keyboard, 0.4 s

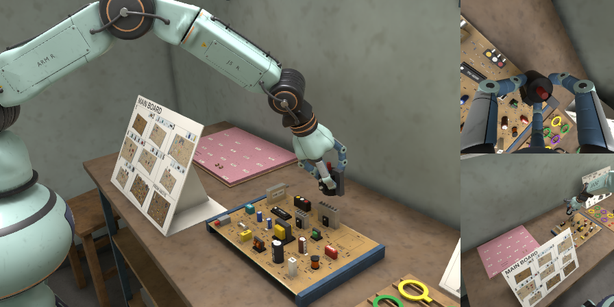R 191 480 915, 39 91 18, 76 -21 -61, 41, tips 0 -28 146, 26 14 147, -24 14 146. Base. Camera 626, -4 40 92, 100 9 0

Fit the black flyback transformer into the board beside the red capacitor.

> d14 f13 s86 q1 x15 middle 0 1 1
